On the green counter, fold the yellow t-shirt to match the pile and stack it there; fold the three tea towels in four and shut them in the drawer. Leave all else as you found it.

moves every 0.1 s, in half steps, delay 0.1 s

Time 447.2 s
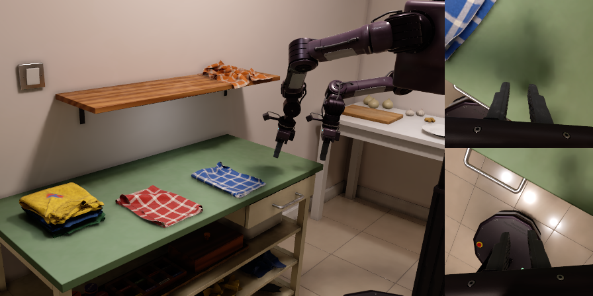C520 R609660679487598488516514598024e689582708 L563660686481597514518490598025e569548615

hold
hold
R498492504508492504503 L496492498507492500503
R498484516514484507506 L497484502512484500505
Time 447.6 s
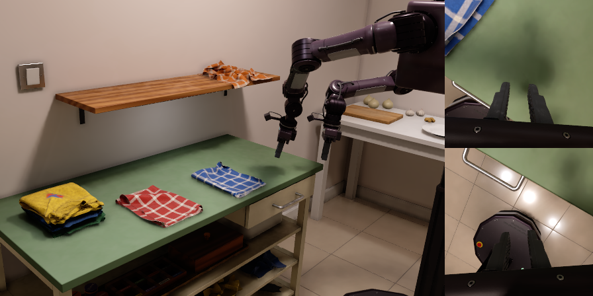C520 R610660680487598487515514598024e690582710 L563660686481597514517490598025e571548616

R499474527517482508500 L496472505513482498500
R495464537518482510508 L490462507514480500507
R493454548518482510500 L484452508514480500500
R490444554517482508503 L482446509513482498503
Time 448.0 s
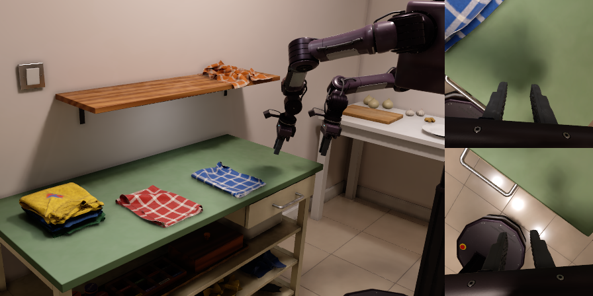C520 R609654685482598498502503600032e691579714 L561654687479596520504480598032e567546610

R487436561519484507500 L479438509513482498500
R486432566519484507503 L476432511514482500503
R486428569517482508500 L476428511514482500500
R482424571517482508500e504456536 L474424512513480498500e488470482
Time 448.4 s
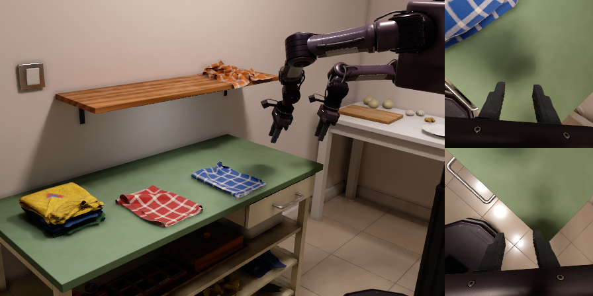C520 R606641699476597509489489599038e692573721 L556641689476593527490470595038e564542604

R481424573518482510500e500440540 L474424512515480497500e490470485
R482426571517482508505e504442538 L474424512513482498505
R481426570517482508500e506456527 L474428512513482498500
R479430566517484508503e506464520 L476432514514482500503
